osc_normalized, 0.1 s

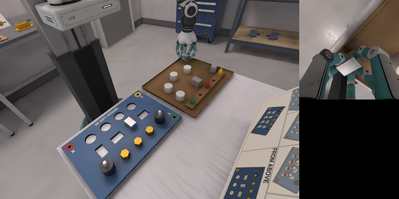R 453 398 33, 0 0 -100, -21 -98 0, 23, tips 0 -20 146, 27 -9 145, 7 18 144, -7 18 144, -27 -9 146. Camera 874 -326 513, -51 48 -71, 74 67 -8

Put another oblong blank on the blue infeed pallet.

[0.002, -0.007, 0.043, 0.000, 0.000, 0.000, 0.91, 0.000, 0.000, 0.000, 0.000, 0.000, 0.000, 0.012, 0.000, 0.009, -0.012, 0.000, 0.012, 0.000, 0.000, 0.000]
